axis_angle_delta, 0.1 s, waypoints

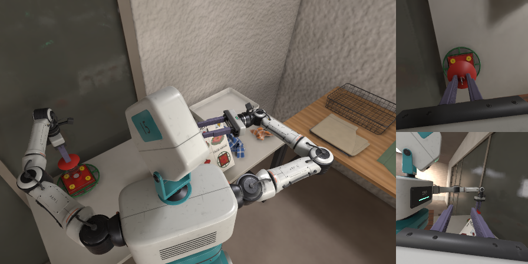R 361 -192 401, 1 100 0, 100 -1 0, 55. L 592 413 198, 0 0 -100, -94 -35 0, 27. Base. Camera -359 70 1120, 69 -23 -69, -32 -95 0

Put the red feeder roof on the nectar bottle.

right position: 0.0 0.1 0.0; rotation: 0.05 -0.16 0.99 0.6
left position: 0.0 0.0 -0.1; rotation: 0.98 -0.12 -0.18 0.1; gripper: 4.5
base: 0.0 0.0 0.0
